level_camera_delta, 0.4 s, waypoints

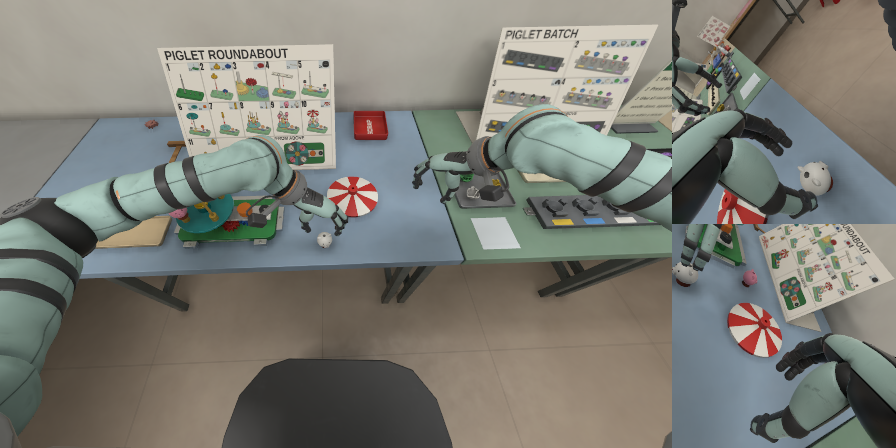R 203 394 339, 0 100 0, -70 0 71, 51, tips 13 8 105, 20 71 105, 5 71 106. L -30 442 273, 0 100 0, -100 0 2, 50, tips 13 -8 105, 20 -71 106, 6 -71 105. Base. Head 1 46. Camera 516, 0 84 54, 100 0 0

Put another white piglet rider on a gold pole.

R500500500500500501501t499500500i500500500m500500500 L503536503500500500501t500500500i499500500m500500500
